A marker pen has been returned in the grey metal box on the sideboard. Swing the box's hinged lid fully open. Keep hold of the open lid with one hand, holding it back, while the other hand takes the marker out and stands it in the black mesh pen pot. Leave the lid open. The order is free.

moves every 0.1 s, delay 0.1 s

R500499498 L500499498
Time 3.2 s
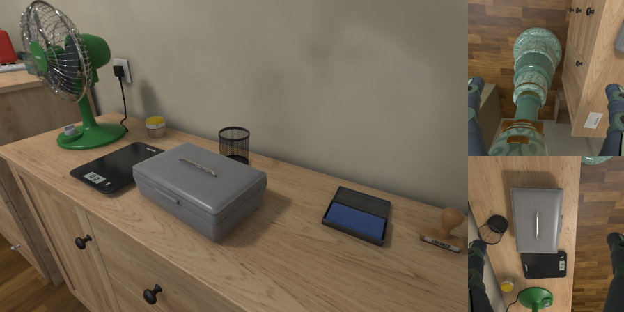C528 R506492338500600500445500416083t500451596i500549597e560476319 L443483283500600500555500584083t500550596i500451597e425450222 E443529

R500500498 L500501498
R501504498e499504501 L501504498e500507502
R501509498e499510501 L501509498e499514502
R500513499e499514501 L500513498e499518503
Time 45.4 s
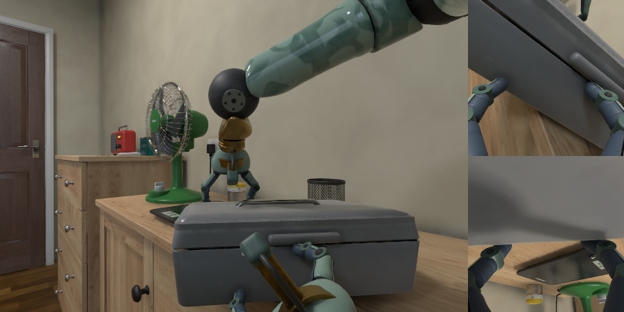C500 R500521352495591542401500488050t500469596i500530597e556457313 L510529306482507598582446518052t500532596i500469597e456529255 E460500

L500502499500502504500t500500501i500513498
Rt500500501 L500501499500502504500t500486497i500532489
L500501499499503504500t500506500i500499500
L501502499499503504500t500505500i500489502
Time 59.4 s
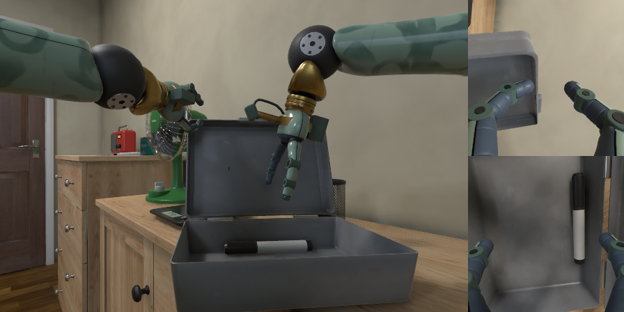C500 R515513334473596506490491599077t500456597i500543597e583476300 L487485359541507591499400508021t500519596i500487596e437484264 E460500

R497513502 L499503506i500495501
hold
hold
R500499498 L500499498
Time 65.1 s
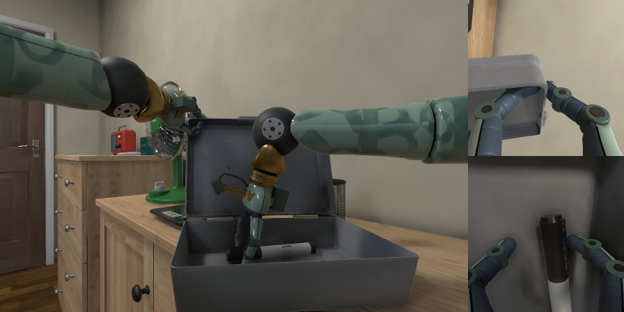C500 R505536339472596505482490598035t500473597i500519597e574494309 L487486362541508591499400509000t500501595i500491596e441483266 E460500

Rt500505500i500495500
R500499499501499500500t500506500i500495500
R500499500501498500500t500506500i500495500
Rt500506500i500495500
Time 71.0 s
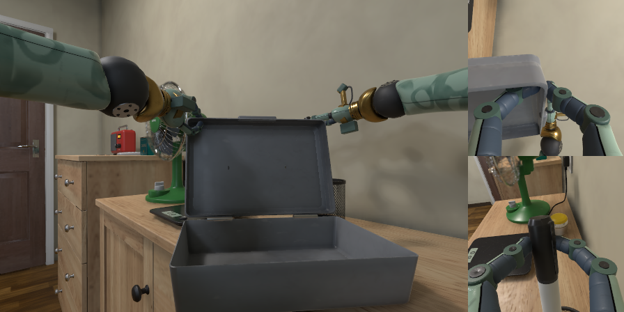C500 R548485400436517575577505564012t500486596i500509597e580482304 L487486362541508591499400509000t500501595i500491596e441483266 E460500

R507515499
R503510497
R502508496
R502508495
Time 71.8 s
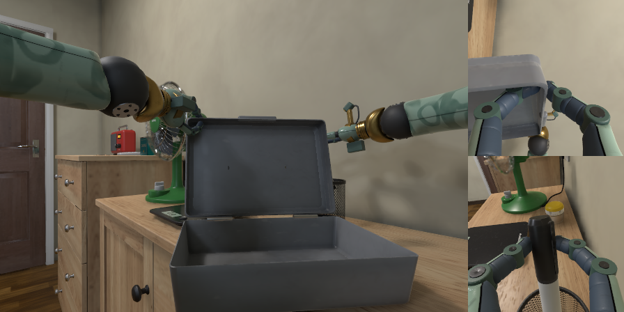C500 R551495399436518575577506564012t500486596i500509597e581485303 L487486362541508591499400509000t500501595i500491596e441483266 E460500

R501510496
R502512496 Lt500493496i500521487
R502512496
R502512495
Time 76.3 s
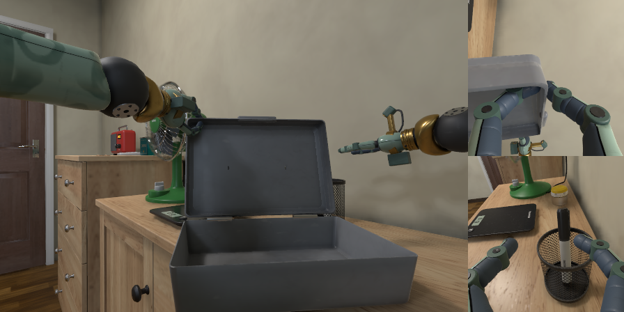C500 R560500379436518575577505564040t500474596i500525597e592498283 L487486362541508591499400509000t500502595i500491596e441483266 E460500

hold
hold
hold
R499501484499497494500t500491500i500510500 Lt500496498i500514494
R498504470498493489500t500480500i500522500 Lt500499500i500503499
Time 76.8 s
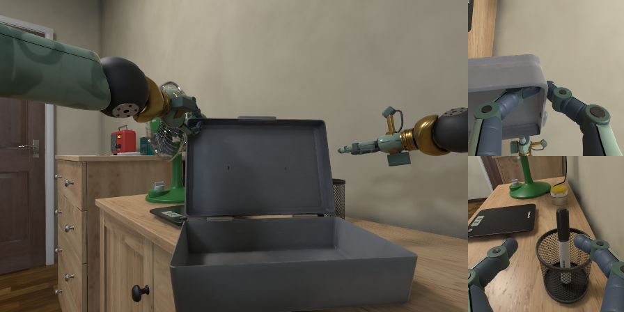C500 R560500379436517575577505564040t500474596i500525597e592498283 L487486362541508591499400509000t500502595i500491596e440483266 E460500

R496505463498491486500t500480501i500523500 Lt500502500i500498500
R491506463498491485500 Lt500504500i500496500
R486507464497491485500t500493500i500506499 Lt500511500i500493499
R483507465497492485500 Lt500516501i500487500
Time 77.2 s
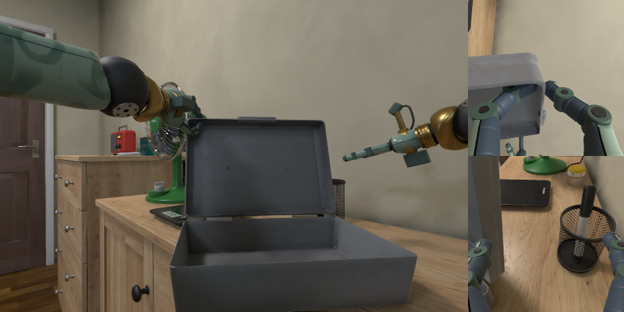C500 R558503365433532567569493572083t500453597i500548597e596496274 L487486362541507591499400508005t500504595i500488597e441483266 E460500

R479507467498492485500 Li500492500
R476508468498491485500e503488489 L499499497t500508501i500497501
R474508471497491485500e502487494 L496499489
R473508474497491485500 L492497480i500501500
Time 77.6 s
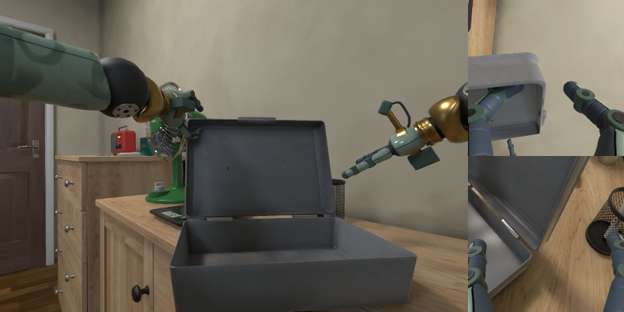C500 R550507351435550557556482581083t500450597i500549597e598491267 L487486362541507591499400508029t500519596i500479597e440483266 E460500

R470509478497491485500 L490493474t500501500e474506486
R469509482497490486500 L490488470e473502484
R468510485496490486500 L491486470e476498485
R468510488496490486500 L492484471e479494485
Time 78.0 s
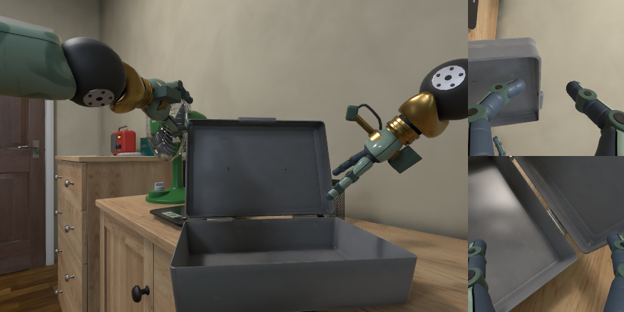C500 R539511343440565547542476587083t500450597i500549597e598484269 L483484354541507591499400509030t500520597i500480597e430485260 E460500

R468509490496490486500 L493485474e483493487
R468509491496490487500 L494487478e486493488
R467509492496490487500 L497492486e493496494
R468509493496490486500
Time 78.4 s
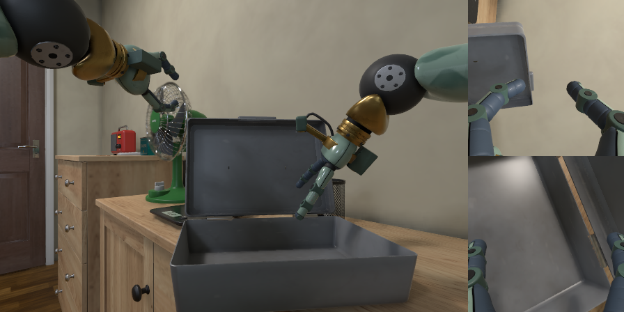C500 R523517337450580532520475595083t500450597i500549597e594480283 L480477342541507591499400509030t500521596i500480597e422483254 E460500

R468509494496490486500
R469510494496490487500
R471513494496490488500
R475516495497492489500
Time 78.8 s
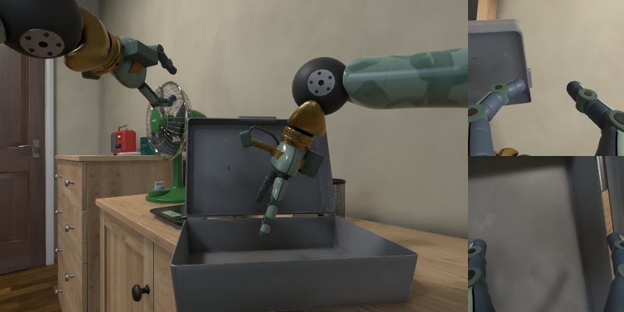C500 R510521335464591520501479598083t500450597i500549597e583483300 L480477340541507591499400509030t500521596i500480597e421482253 E460500

R484518499498495493500
R493520502 L500499498
R498518503500499499500
R500513504
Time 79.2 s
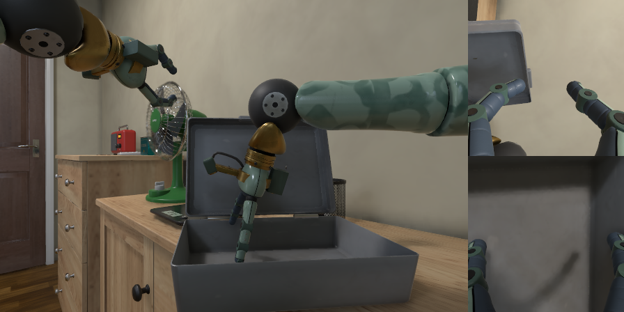C500 R503528334472595514491483598083t500450597i500549597e575488309 L480477340541507591499400509030t500521596i500480597e421482253 E460500

R500506503
R500501500
hold
hold
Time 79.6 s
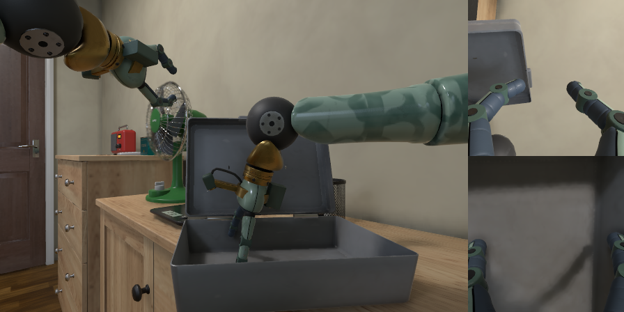C500 R502533336473595514490483598083t500450597i500549597e574488310 L480477340541507591499400508030t500521596i500480597e421482253 E460500

R500499504500503500500
R499499510500507500500
R499499516500510500500i500503499
R500499520500512500500i500509498
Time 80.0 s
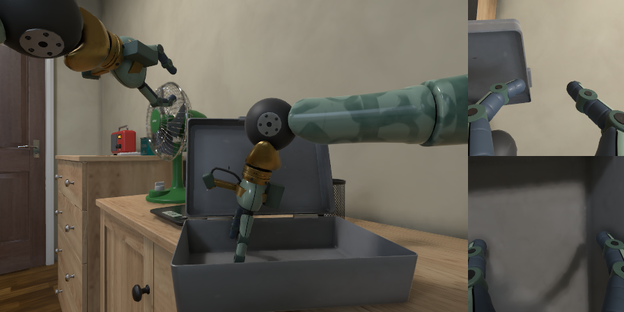C500 R502533339474595516496483598079t500450597i500539599e573489311 L480477340541507591499400508030t500521596i500480597e421482254 E460500

R501500524500514500500i500516496
R502500527500515500500i500523493
R504500529500516500500i500529490
R506499528501516500500i500529488
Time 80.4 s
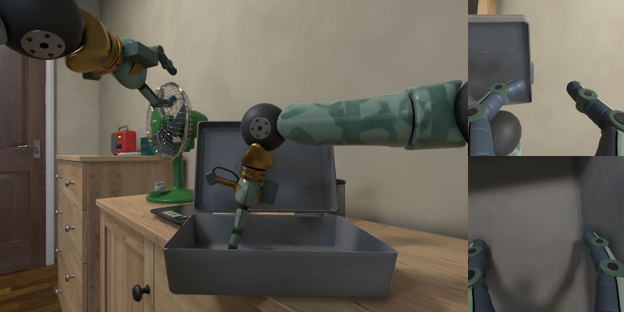C500 R503533349477595520516483597074t500450597i500535601e570490313 L480477341541507591499400509030t500521596i500480597e422482254 E460500

R508498526501516500500i500527487
R509498526501516500500i500527486
R511499525500516500500i500524487
R512499523500516500500i500521488e492498505
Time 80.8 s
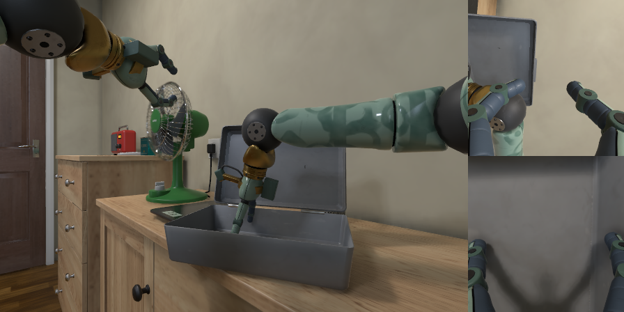C500 R506533360483595525538483591083t500450597i500549597e567491315 L480477340541507591499400508030t500521596i500480597e422482254 E460500

R512499521501514500500
R512498519501513500500
R511498516500512500500i500510492
R511499514500510500500i500508494
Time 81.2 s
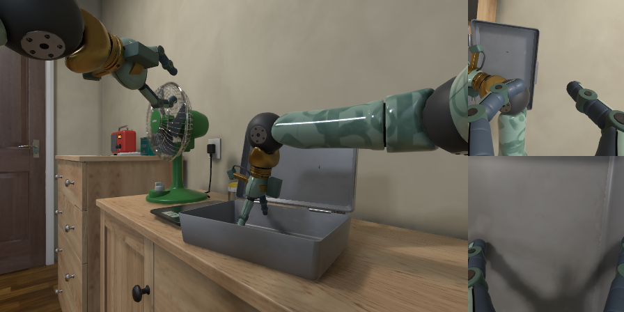C500 R510534368487595528554483583083t500450597i500558593e565491316 L480477340541507591499400509030t500521596i500480597e422482254 E460500

R511500512500509500500i500508494
R511500510500508500500i500508494
R508500506500505500500i500508493
Ri500508493
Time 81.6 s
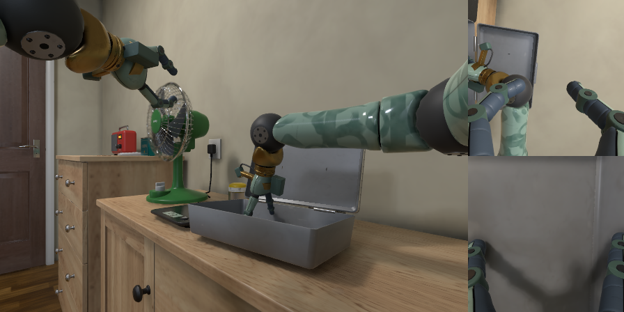C500 R514533373491595530564482575083t500450597i500552596e564491317 L480477340541507591499400508030t500521596i500480597e422482254 E460500

Ri500508492
R503501500i500507492
hold
Ri500507496
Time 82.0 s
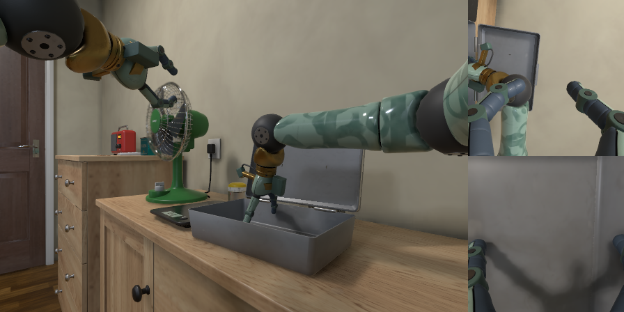C500 R514534374492595530565482574083t500450597i500552593e564491317 L480477340541507591499400509030t500521596i500480597e422482254 E460500

Ri500506498
Ri500505499
Ri500504500
Ri500503501
Ri500502501
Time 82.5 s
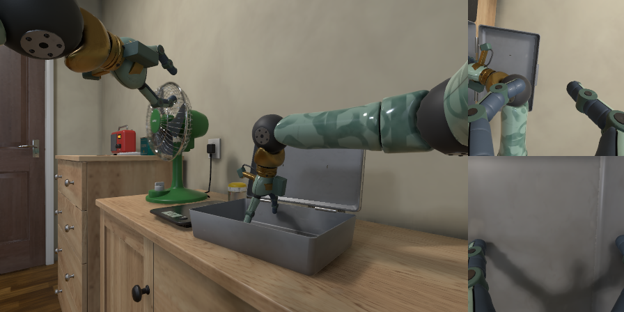C500 R514534374492595530565483574083t500450597i500553593e564491317 L480477340541507591499400508030t500521596i500480597e421482253 E460500

Ri500501501
Ri500500501
Ri500499501
R497495496
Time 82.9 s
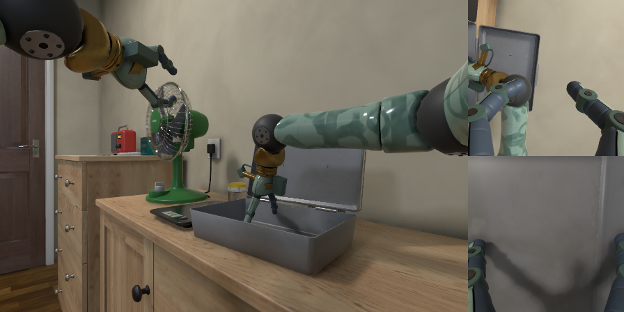C500 R515534374492595530565482574083t500450597i500554595e564491317 L480477340541507591499400508030t500521596i500480597e421482253 E460500

R493489491i500498501
R492479488i500497501
R495470490i500497501
R499463489
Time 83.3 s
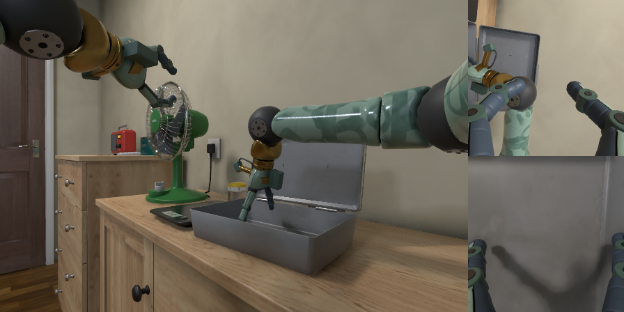C500 R512529371492595530565482574083t500450597i500552596e564490316 L480477340541507591499400508030t500521596i500480597e421482253 E460500

R501459486i500499500
R503459481
R504463476
R505467474
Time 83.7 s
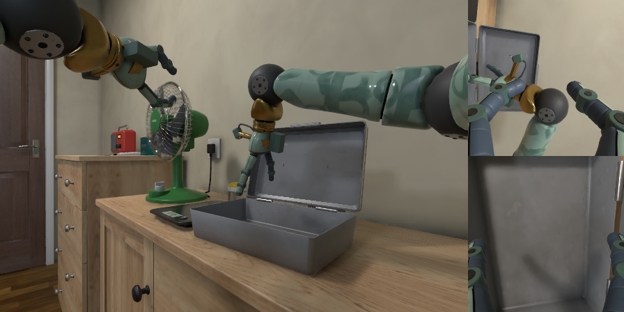C500 R513513366492595530565483574083t500450597i500549597e566487316 L480477340541507591499400508030t500521596i500480597e421482253 E460500

R505470475
R505474478
R505477481
R503484487
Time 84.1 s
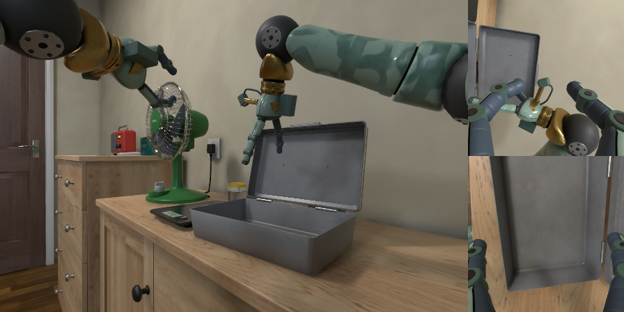C500 R515500356492595530565483574083t500450597i500549597e569484314 L480477340541507591499400508030t500521596i500480597e421482253 E460500

R501493493
hold
hold
R500499499
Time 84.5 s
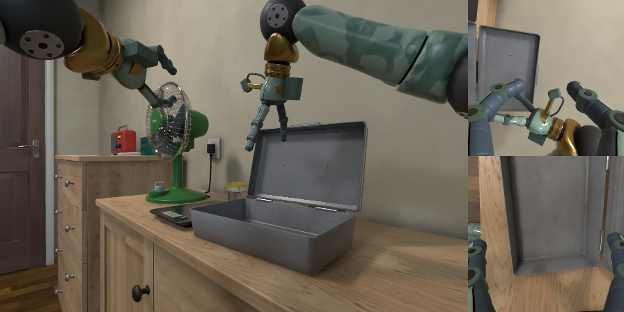C500 R516496352492595530565483574083t500450597i500549597e570483313 L480477340541507591499400509030t500521596i500480597e421482253 E460500

hold
hold
hold
hold
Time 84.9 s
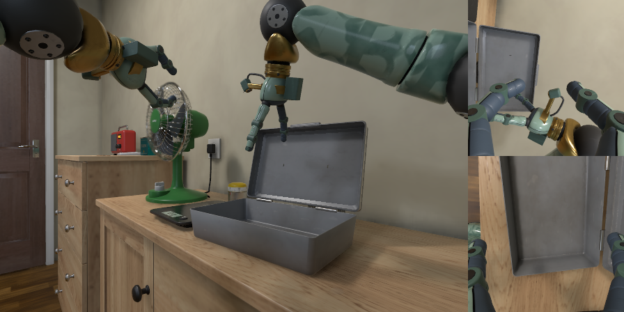C500 R516496353492595530565483574083t500450597i500549597e569483313 L480477340541507591499400508030t500521596i500480597e421482253 E460500

hold
hold
hold
hold
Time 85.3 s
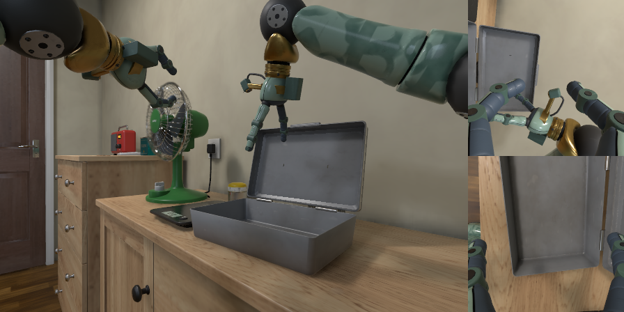C500 R516496353492595530565483574083t500450597i500549597e569483313 L480477340541507591499400508030t500521596i500480597e421482253 E460500

done
